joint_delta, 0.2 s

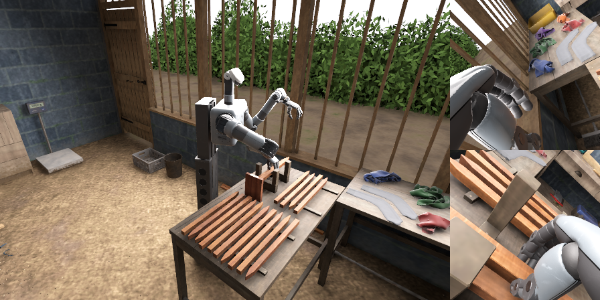R joints 71 34 -107 131 31 -101 145, 370 -7 901, 0 0 -100, 92 -39 0, 21, tips 17 28 124, 25 65 125, 6 64 125, -14 64 121. L joints 8 38 28 136 53 -99 6, 479 377 1169, 19 -4 -98, -96 18 -20, 32, tips 17 -23 123, 26 -71 125, 6 -71 124, -15 -72 121. Torso joints 726. Base. Camera 460 -1590 1815, -24 87 -44, 96 27 0

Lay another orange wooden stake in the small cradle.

R495516513506515527481502t500499500i500500500m500502500r500502500 L500500500501500500500501t500500500i500500500m500500500r500500500
